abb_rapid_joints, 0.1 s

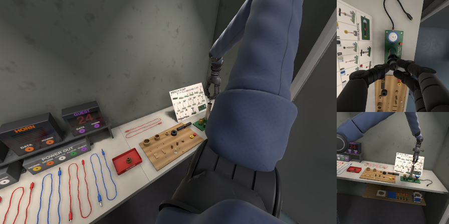R joints -1 133 -60 87 -32 46 -71, 289 -1026 258, -3 3 -100, -93 37 4, 11, tips 0 -18 177, 15 18 178, -15 12 177. Torso joints 655. Base. Head -57 33. Camera 100 -85 700, 45 -70 -55, -84 -54 0
MoveAbsJ [-0.9,133.0,-60.3,87.4,-31.9,46.5,-70.9], vmax, fine, tool0;
g_MoveTo 10.5;
Set_thumb [0.0,-18.0,176.9];
Set_index [15.2,18.1,177.8];
Set_middle [-15.2,12.0,176.8];
Set_torso [654.7];
Set_base [0.0,0.0,0.0];
Set_head [-57.3,33.2];

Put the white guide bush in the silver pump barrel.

MoveAbsJ [-1.0,132.3,-60.3,87.4,-31.7,45.9,-70.7], vmax, fine, tool0;
g_MoveTo 0.0;
Set_thumb [0.0,-14.1,175.9];
Set_index [15.2,12.9,176.6];
Set_middle [-15.2,12.3,176.9];
